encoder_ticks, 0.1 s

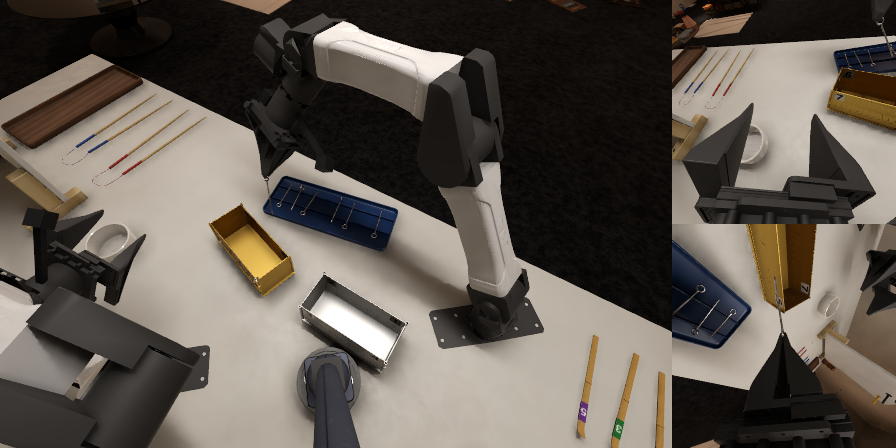R joints 38 35 61 62 55 10, 355 66 946, -12 64 -76, -54 60 59, 1. L joints -60 -44 156 52 26 83, 264 312 950, 84 -34 -43, -51 -78 -37, 75. Camera -75 -1 1394, 55 -8 -83, -15 -99 0
2484,2445,2741,2758,2675,2163,1,1360,1551,3824,2643,2349,2990,75

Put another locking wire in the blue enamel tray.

2416,2463,2771,2801,2664,2221,0,1360,1551,3824,2643,2349,2990,75
